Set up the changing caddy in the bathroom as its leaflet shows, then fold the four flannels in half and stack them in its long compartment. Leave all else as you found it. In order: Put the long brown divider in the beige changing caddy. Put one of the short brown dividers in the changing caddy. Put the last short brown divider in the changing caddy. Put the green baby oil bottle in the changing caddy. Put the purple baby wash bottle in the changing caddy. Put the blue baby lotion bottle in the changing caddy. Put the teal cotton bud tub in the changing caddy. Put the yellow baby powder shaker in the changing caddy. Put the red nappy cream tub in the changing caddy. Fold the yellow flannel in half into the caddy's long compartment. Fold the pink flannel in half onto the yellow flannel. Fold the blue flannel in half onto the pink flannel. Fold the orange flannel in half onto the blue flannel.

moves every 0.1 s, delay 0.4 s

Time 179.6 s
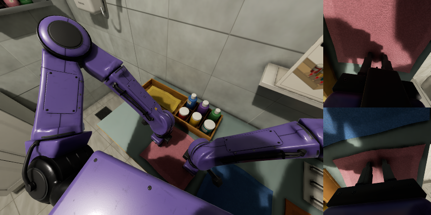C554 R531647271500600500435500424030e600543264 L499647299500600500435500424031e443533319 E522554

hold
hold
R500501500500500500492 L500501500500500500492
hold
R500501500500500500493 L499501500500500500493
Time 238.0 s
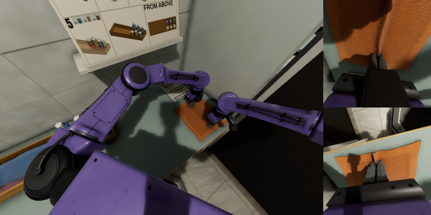C554 R568647323500600500415500447008e611556260 L546647359500600501415501448009e476563323 E522554

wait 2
R500498500 L500498500
R500494500 L500494500
R500489500 L500489500
R500484500 L500484500
R499481499e502493495 L500480500
R499479499e502492494 L499478500
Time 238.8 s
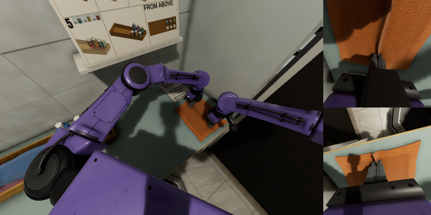C554 R568646323500600500415500447005e611556260 L546646359500600500415500448005e476563323 E522554

R499476499e502492494 L499476499
R499474498e501488493 L498474498
R499472497e500485492 L498472497500499501500
R498471496500499500500e500485492 L497470496
R497469495e500486491 L496469494500499500500e490483499
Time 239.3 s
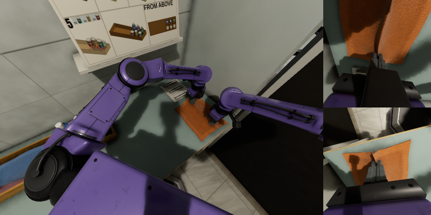C554 R568638323500600500415500448005e611552257 L546637359500600500415500448005e474558322 E522554

R497468494499498500500e500486490 L495468492500499500500e487482499
R494470489499497500500e501486489 L491471486500497500500
R492474484500496500500e502487487 L488474480500496500500
R490479479500495500500e504489486 L484479475500495500500
R489482476500494500500e504491486 L483482471499494500500
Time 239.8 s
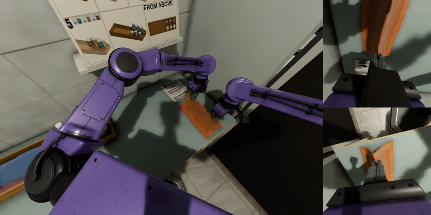C554 R567624321500600500416500446005e611545253 L544624357500600500416500446005e470550322 E522554

R488485475499494500500 L481485469499494500500
R488488475499494500500 L480488468499494501500
R488489474499494500500 L480489467500494501500
R487489473500493500500 L480489467500493501500
R487489472500493500500e504495486 L479489466499493500500
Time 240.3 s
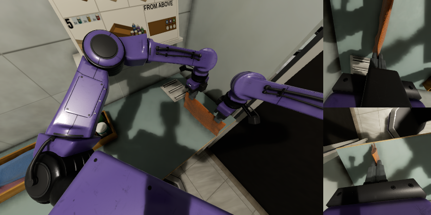C554 R563614312500600500420500440005e613540247 L538614345501600500420501440005e460538320 E522554

R487489472500493500500e504496487 L479490465499493500500
R487489473499493500500e503496488 L479490465499493500500
R487489473499493500500 L479490466499493501500
R487490472499493500500 L479489466499493501500e479485486
R487490473500493500500 L480489467500493500500e480486486
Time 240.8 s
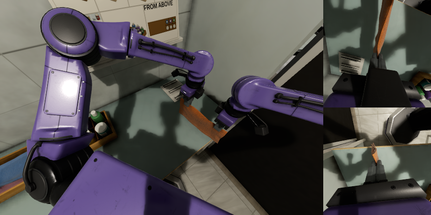C554 R557608299500600501427500432005e615537240 L528608330500600501427501432005e449528315 E522554

R489491477500494500500 L483491471500494500500
R491493483 L487494478499495500500
R496496491499498500500 L493497488
L497499496
R500500500 L499500500500500501500
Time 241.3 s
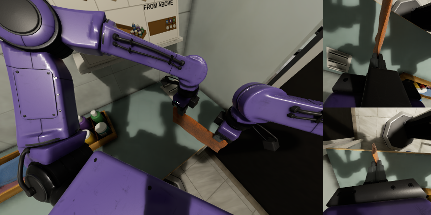C554 R551604287500600500435500424005e615534234 L519603314501600501434501425005e440520308 E522554

hold
L500500500
hold
hold
hold
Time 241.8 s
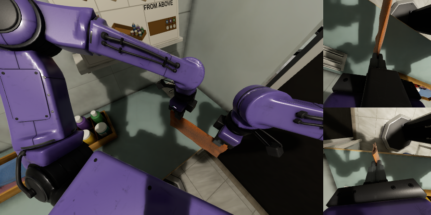C554 R550603284500600500436500423005e615533233 L517603311500600500436500423005e438519306 E522554

hold
hold
hold
hold
hold
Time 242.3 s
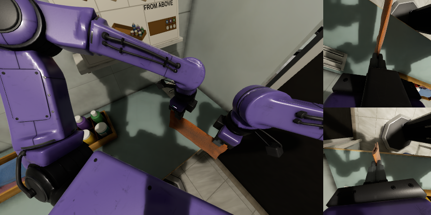C554 R550603284500600500436500423005e615533233 L517603311500600500436500423005e439519306 E522554

hold
hold
hold
hold
B500500504
